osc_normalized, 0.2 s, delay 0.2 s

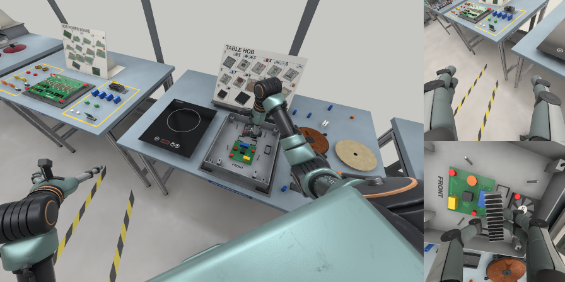R 516 -388 966, 5 0 -100, 89 -45 5, 22, tips 0 -19 145, 12 20 146, -12 21 146. L 509 294 1067, 80 13 -59, -2 -97 -24, 126, tips 0 75 145, 12 -74 147, -12 -74 147. Base. Head -22 52. Camera 123 -29 1537, 57 -23 -79, -37 -93 0

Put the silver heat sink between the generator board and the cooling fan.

[0.023, -0.001, -0.119, 0.005, 0.029, -0.097, 0.89, 0.000, 0.000, 0.000, 0.000, 0.000, 0.000, 0.000, 0.000, 0.000, 0.002, 0.002, -0.001, 0.000, 0.000, 0.000, -1.00, 0.000, 0.000, 0.000, 0.000, 0.000, 0.000, 0.000, 0.000, 0.000, 0.000, 0.000, 0.000, 0.000, 0.000]
